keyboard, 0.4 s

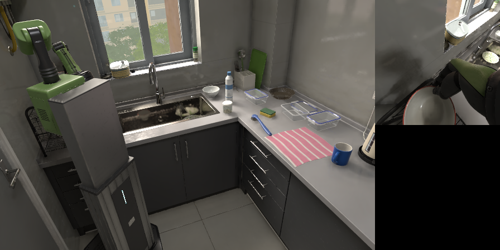R -897 487 1675, -57 82 7, 61 36 71, 0, tips 14 39 124, 21 50 125, 3 51 125, -13 46 121. Base. Camera 1710, -4 51 86, 100 8 0

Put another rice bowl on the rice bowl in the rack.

> a50 f32 s22 q6
